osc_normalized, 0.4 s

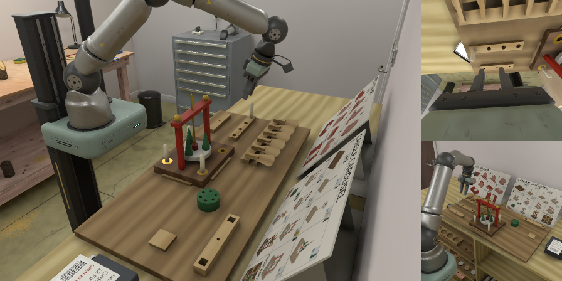R 529 251 1010, -34 3 -94, 0 -100 -3, 32. Base. Camera 903 -687 1381, -42 77 -48, 88 48 -1

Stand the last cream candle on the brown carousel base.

[-0.010, 0.313, -0.178, 0.000, 0.000, 0.000, 0.41, 0.000, 0.000, 0.000]
